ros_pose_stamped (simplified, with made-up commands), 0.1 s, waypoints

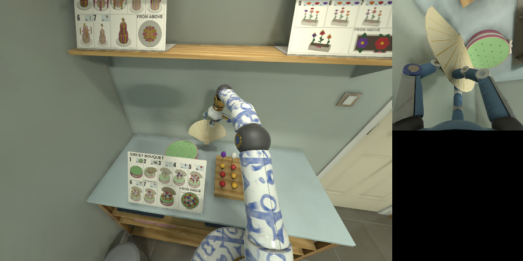R 719 156 1105, 25 20 -95, -53 85 4, 31, tips 0 -34 146, -3 -1 134, -29 18 147. Base. Camera 25 159 1628, 76 10 -64, 12 -99 0
pose: {position: {x: 0.7194, y: 0.1560, z: 1.1053}, orientation: {x: -0.267, y: 0.950, z: 0.063, w: 0.150}}
gripper: {position: 0.0314}
thumb: {thumb_x: 0.0000, thumb_y: -0.0338, thumb_z: 0.1462}
index: {index_x: -0.0030, index_y: -0.0013, index_z: 0.1344}
middle: {middle_x: -0.0292, middle_y: 0.0176, middle_z: 0.1471}
base: {forward: 0.0000, left: 0.0000, turn_left: 0.000}

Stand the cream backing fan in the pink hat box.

pose: {position: {x: 0.7194, y: 0.1584, z: 1.1049}, orientation: {x: -0.267, y: 0.950, z: 0.062, w: 0.150}}
gripper: {position: 0.0353}
thumb: {thumb_x: 0.0000, thumb_y: -0.0319, thumb_z: 0.1458}
index: {index_x: -0.0099, index_y: -0.0055, index_z: 0.1279}
middle: {middle_x: -0.0248, middle_y: 0.0209, middle_z: 0.1465}
base: {forward: 0.0056, left: 0.0302, turn_left: -0.006}
